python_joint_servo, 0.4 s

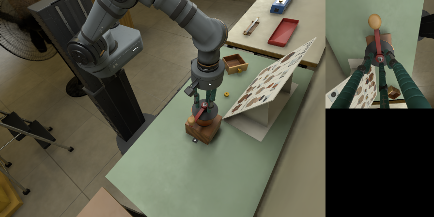R joints 41 -62 42 90 -14 57 -120, 565 48 200, 0 1 -100, -81 -59 0, 40. Torso joints 857. Base. Camera 754 -335 759, -46 40 -80, 78 61 -15
arm.servo_j([0.719, -1.086, 0.734, 1.564, -0.253, 0.987, -2.103])
arm.gripper.move(0.040)
torso.move(0.857)
base.move(0.000, 0.000, 0.000)

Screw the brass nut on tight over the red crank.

arm.servo_j([0.703, -1.071, 0.692, 1.558, -0.270, 1.043, -2.118])
